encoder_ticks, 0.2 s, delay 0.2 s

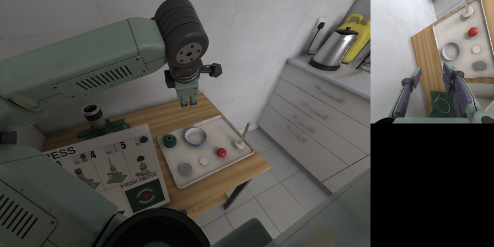R joints -43 110 52 131 79 88 13, 568 -212 299, 46 -29 -84, -81 25 -53, 50. Torso joints 606. Base. Head -26 47. Camera 228 -36 575, 61 -31 -73, -45 -90 0
1557,3303,2643,3539,2949,3051,2195,50,606,0,0,2048,1747,2580

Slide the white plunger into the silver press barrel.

1730,3296,2679,3551,3003,3038,1729,50,606,0,0,2048,1749,2579
